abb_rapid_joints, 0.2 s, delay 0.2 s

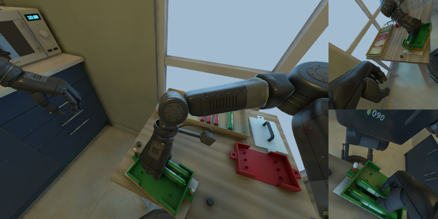R joints 112 24 -100 118 123 -65 -58, 299 -9 867, 12 -12 -99, -78 60 -17, 7, tips 15 31 124, 16 61 125, 6 45 63, -10 43 56, -22 42 51. L joints 97 70 -63 101 116 -84 -34, 453 299 994, 0 0 -100, -36 93 0, 17, tips 15 -31 124, 21 -63 125, 4 -63 126, -13 -63 122, -28 -66 109. Torso joints 186. Base. Head -3 35. Camera 161 -3 1272, 71 -5 -70, -6 -100 1
T_ROB_R: MoveAbsJ [112.3,24.0,-100.0,117.6,122.5,-64.9,-57.6], vmax, fine, tool0;
T_ROB_R: g_MoveTo 6.7;
T_ROB_R: Set_thumb [15.3,31.5,124.4];
T_ROB_R: Set_index [15.6,61.4,125.2];
T_ROB_R: Set_middle [6.2,44.9,62.6];
T_ROB_R: Set_ring [-10.1,43.0,56.0];
T_ROB_R: Set_little [-21.8,42.1,50.7];
T_ROB_L: MoveAbsJ [97.4,70.3,-63.5,100.9,115.8,-84.3,-34.0], vmax, fine, tool0;
T_ROB_L: g_MoveTo 16.9;
T_ROB_L: Set_thumb [15.0,-31.2,124.0];
T_ROB_L: Set_index [20.5,-63.1,125.2];
T_ROB_L: Set_middle [4.5,-63.1,125.5];
T_ROB_L: Set_ring [-12.8,-63.5,121.8];
T_ROB_L: Set_little [-27.9,-65.7,109.2];
Set_torso [186.4];
Set_base [0.0,0.0,0.0];
Set_head [-3.4,35.2];

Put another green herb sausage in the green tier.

T_ROB_R: MoveAbsJ [111.6,24.0,-100.5,117.7,121.7,-64.4,-57.7], vmax, fine, tool0;
T_ROB_R: g_MoveTo 0.0;
T_ROB_R: Set_thumb [16.3,41.5,121.4];
T_ROB_R: Set_index [16.7,51.4,122.2];
T_ROB_R: Set_middle [6.2,44.7,63.3];
T_ROB_R: Set_ring [-10.2,43.0,55.6];
T_ROB_R: Set_little [-21.1,41.2,51.4];
T_ROB_L: MoveAbsJ [97.3,70.3,-63.5,100.9,115.8,-84.2,-34.0], vmax, fine, tool0;
T_ROB_L: g_MoveTo 17.1;
T_ROB_L: Set_thumb [15.0,-31.3,123.9];
T_ROB_L: Set_index [20.6,-63.4,125.1];
T_ROB_L: Set_middle [4.5,-62.3,125.5];
T_ROB_L: Set_ring [-12.3,-63.5,121.7];
T_ROB_L: Set_little [-27.8,-65.1,109.1];
Set_base [-0.1,0.1,0.0];
Set_head [-3.3,35.1];
